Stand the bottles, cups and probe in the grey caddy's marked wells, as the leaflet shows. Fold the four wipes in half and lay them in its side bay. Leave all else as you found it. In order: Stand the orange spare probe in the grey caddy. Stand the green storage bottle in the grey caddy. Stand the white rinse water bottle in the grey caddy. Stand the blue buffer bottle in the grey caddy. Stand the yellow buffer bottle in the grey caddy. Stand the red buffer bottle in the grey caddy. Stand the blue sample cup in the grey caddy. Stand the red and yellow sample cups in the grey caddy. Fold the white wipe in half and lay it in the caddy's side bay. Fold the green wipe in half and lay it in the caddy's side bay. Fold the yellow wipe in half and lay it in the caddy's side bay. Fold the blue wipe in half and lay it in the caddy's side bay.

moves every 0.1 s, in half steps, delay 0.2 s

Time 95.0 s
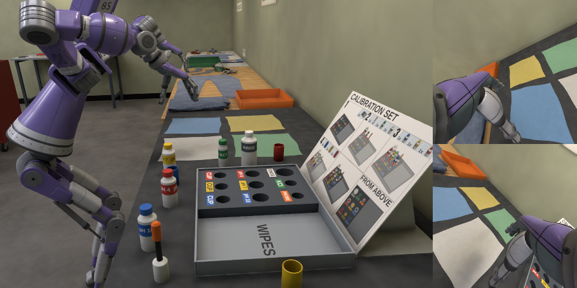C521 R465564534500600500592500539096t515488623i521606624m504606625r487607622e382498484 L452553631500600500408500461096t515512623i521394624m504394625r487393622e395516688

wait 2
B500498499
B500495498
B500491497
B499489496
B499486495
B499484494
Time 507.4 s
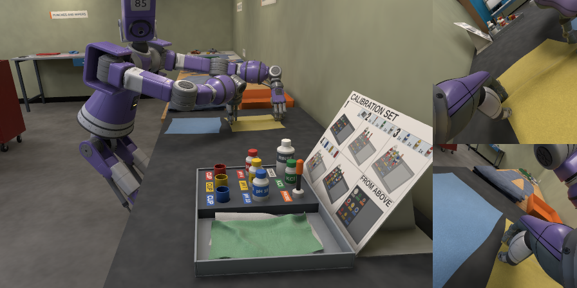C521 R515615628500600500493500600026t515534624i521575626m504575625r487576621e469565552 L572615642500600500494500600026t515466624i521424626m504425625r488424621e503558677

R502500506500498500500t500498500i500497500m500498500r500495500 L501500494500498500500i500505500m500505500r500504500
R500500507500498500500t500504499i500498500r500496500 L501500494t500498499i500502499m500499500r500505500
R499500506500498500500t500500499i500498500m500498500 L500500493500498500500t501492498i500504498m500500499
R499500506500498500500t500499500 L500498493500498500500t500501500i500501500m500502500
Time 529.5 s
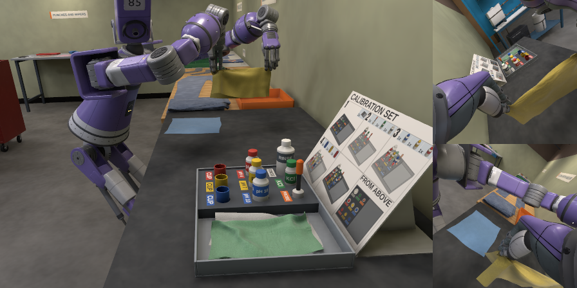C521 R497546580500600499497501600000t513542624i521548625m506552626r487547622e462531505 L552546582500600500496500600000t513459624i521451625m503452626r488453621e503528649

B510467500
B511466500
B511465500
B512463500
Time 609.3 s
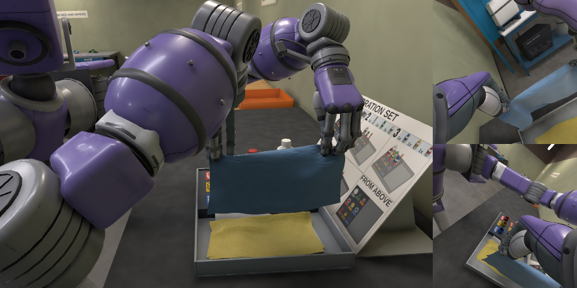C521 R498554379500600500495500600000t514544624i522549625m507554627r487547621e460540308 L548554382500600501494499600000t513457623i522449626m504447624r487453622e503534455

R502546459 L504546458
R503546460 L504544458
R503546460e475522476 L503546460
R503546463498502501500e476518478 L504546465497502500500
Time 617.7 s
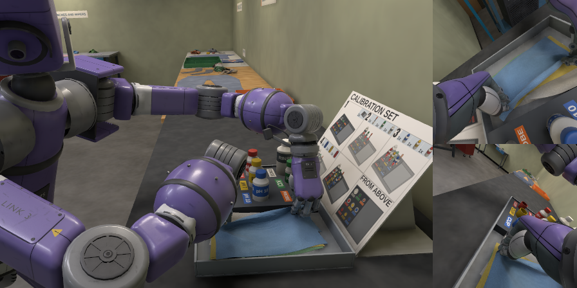C521 R498611415500600500496500600000t514544624i522549625m507554627r487547621e465570328 L546609423497594534491466594000t513455623i522449626m507446625r487453622e495554479

hold
hold
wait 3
R500492497502500499500 L502494499
R499484496 L500486497497502500500
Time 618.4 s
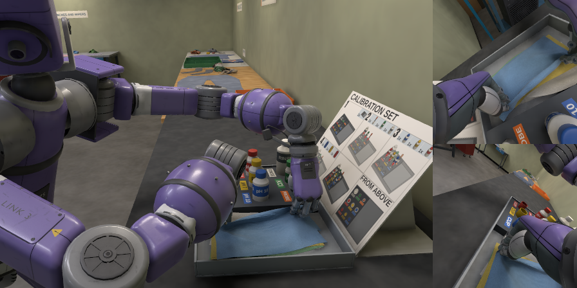C521 R498611415500600500496500600000t514544624i522549625m507554627r487547621e465570328 L546610424497594534491466594000t513455623i522449626m507446625r487453622e495555480

R499478496504500499500 L501478494
R499474496 L501476494497502500500
R500472493506500501500 L501474492497504500500
R501472492 L501474492
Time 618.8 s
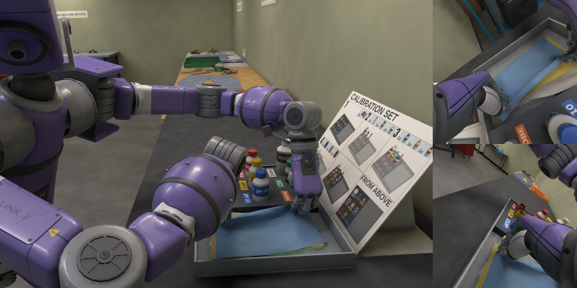C521 R498607415500600502496498600000t514544624i522549625m507554627r487547621e465570327 L546607423497594533492467594000t513455623i522449626m507446625r487453622e495554480

R501472492504500499500 L501474492497502500500
R501470492504500499500 L501474492497502500500
R499470488e501482487 L502474489
R499470486 L502472486
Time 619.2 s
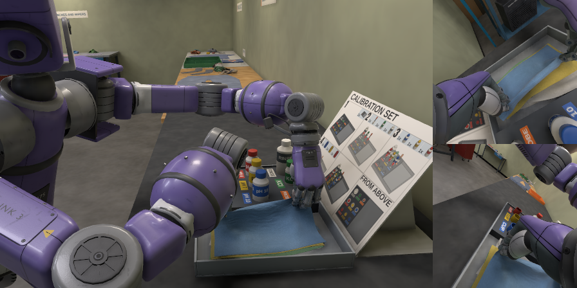C521 R498602413500600504496496600000t514543624i522549625m507554627r487547621e465568325 L546602422498595531493469595000t513455623i522449626m507446625r487453622e496552480

R501470484 L503474483
R501468484 L503474483
R500466483 L503472483
R498468484 L501470482
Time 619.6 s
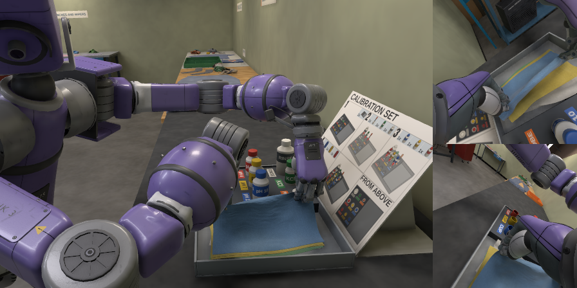C521 R498595410500600506496494600000t514543624i522549625m507554627r487547622e465565322 L547596419498595531494469595000t513455623i522449626m507446625r487453622e497550478

R501468487501500502500 L501470482
R500468493503500500500 L503470483
R499470498506500501500 L502472489
R500470503508500501500 L501470492497502500500
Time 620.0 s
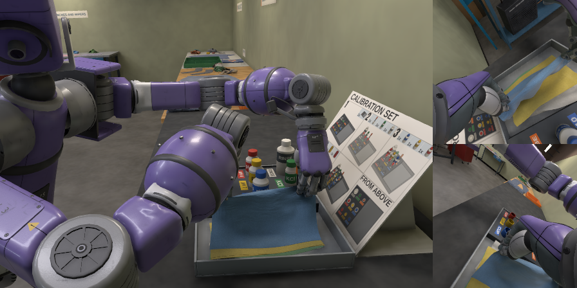C521 R498589408500600506496494600000t514543624i522549625m507554627r487547622e465562320 L547591415498595531494469595000t513455623i522449626m507446625r487453622e498548475

R500472507510500500500 L500470497
R498474511510500500500 L501474502496502501500
R499478516510500500500 L500474507496502501500e496484511
R499482518510500500500 L500476510494502499500
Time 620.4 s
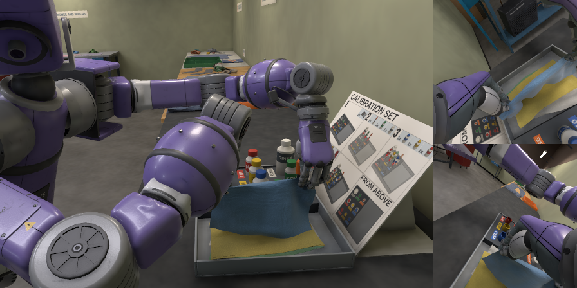C521 R498582409500599512496488599000t514543624i522549625m507554627r487547622e465561320 L547584414499596529495471595000t513455623i522449626m507446625r487453622e499546473

R498488521 L499478513
R499492523503500500500 L499484516497500500500
R501498524 L500490520
R501500524e508492514 L499496523
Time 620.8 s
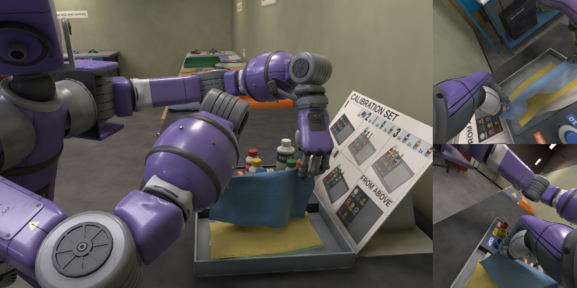C521 R498579413500599517496483598000t514543624i522549625m507554627r487547622e466561321 L547580416500596526496474596000t513455623i522449626m507446625r487453622e498543475

R499500523 L499500523
R499500523 L499502523
R498502521 L500502520
R499502516 L501500514
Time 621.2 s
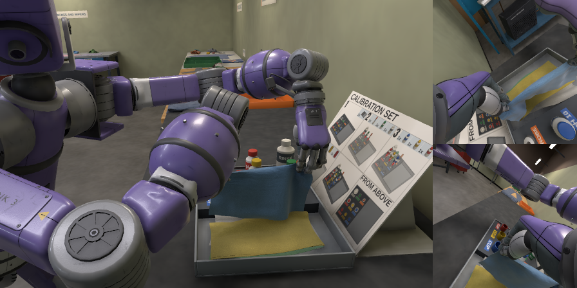C521 R498579417500599517496483598000t514543624i522549625m507554627r487547621e468560325 L547579419499597526496474597000t513455623i522449626m507446625r487453622e497543478

R500500510 L500500507
L501500504
R500500503
hold
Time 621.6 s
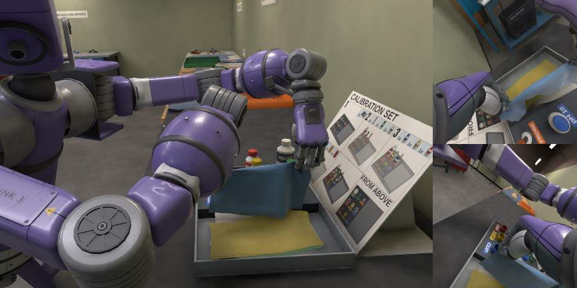C521 R497579421500599517496483598000t514543624i522549625m507554627r487547621e469560327 L547579423499597526496474597000t513455623i522449626m507446625r487453622e496543480

hold
hold
hold
hold
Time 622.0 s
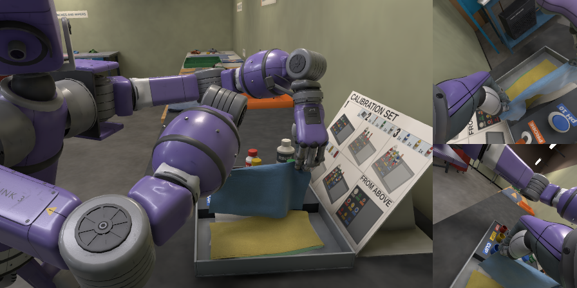C521 R497579421500598517496483598000t514543624i522549625m507554627r487547621e469560328 L547579423499597526496474596000t513455623i522449626m507446625r487453622e496543480

hold
hold
hold
hold
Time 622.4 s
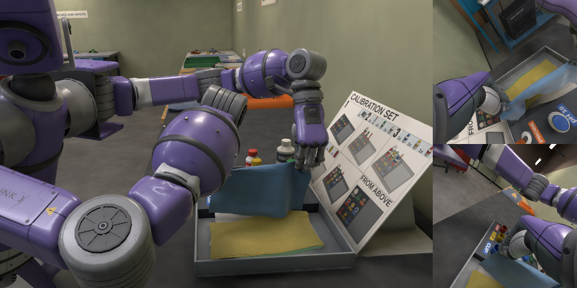C521 R497579421500598517496483598000t514543624i522549625m507554627r487547621e469560328 L547579423499597526496474596000t513455623i522449626m507446625r487453622e496543480

hold
R500504503 L498504504
R500508507 L499508508498500501500
R500512510 L500512510
R500512510 L500514507
R501514504 L500514503
R499514498 L499514498
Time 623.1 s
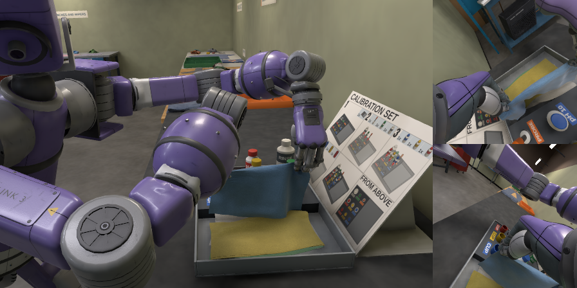C521 R497580422500598517496483598000t514543624i522549625m507554627r487547621e469560328 L547580424499597525496475597000t513455623i522449626m507446625r487453622e495544481

R500514493 L500514493
R499514488 L501514487
R501514482 L501514482
R502514476 L502514476
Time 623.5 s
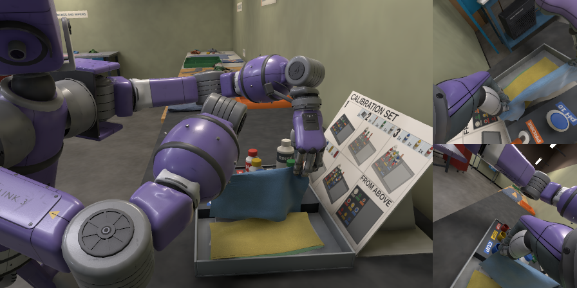C521 R497583422500599517496483598000t514543624i522549625m507554627r487547621e468562328 L547583424499597525496475597000t513455623i522449626m507446625r487453622e495545482

R500512473 L501514472
R500514473 L500512473
R500514473 L500514473
R501516474 L501514474
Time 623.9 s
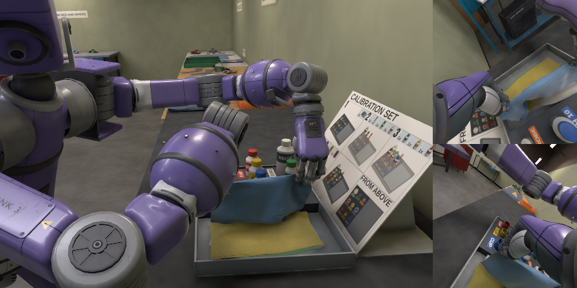C521 R498586418500598517496483598000t514543624i522549625m507554627r487547621e466564325 L547586419499597525496475597000t513455623i522449626m507446625r487453622e497547479

R501516472498500501500 L501518474497500500500
R501518474 L501518474
R501520474496500501500 L501520474494500499500
R501520474 L500518473493500500500
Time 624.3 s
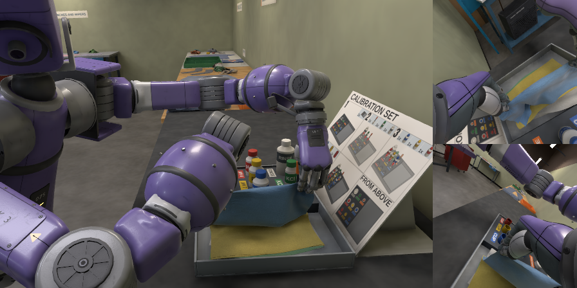C521 R498589412499599517496483598000t514543624i522549625m507554627r487547621e464566321 L547589414499597525496475597000t513455623i522449626m507446625r487453622e498548475

R501520474496500501500 L501520474493500500500
R501520474496500501500 L502520476493500500500
R501522474494500499500e490498483 L501522477492500499500
R501522477 L501520477492500499500
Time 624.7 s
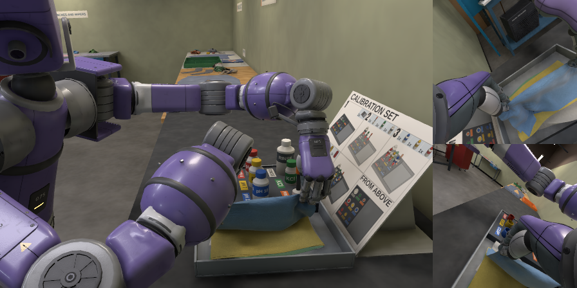C521 R498593407499599515496485599000t514543624i522549625m507554627r487547621e462568318 L547593409499598521496479598000t513455623i522449626m507446625r487453622e499551473

R501522477496500498500 L501522477494500499500
R500522480496500501500 L501520477494500499500
R500520480496500501500 L500522480494500499500
R501520482496500501500 L500520483493500500500e500506497
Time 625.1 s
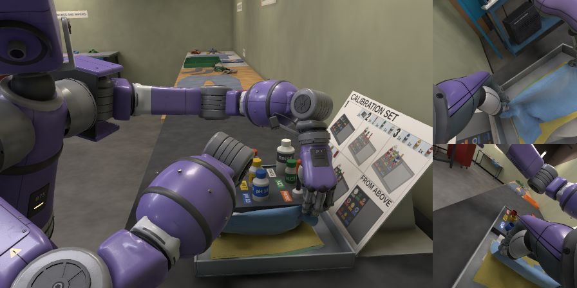C521 R498598402500599512496488599000t514543624i522549625m507554627r487547621e460568315 L548597404499599516496484599000t513456623i522449626m507446625r487453622e499554471

R500520480494500499500 L501520484493500500500
R500520480 L501520484492500499500
R500522483497500500500 L501522482492500499500
R501522484496500501500 L500522483493500500500
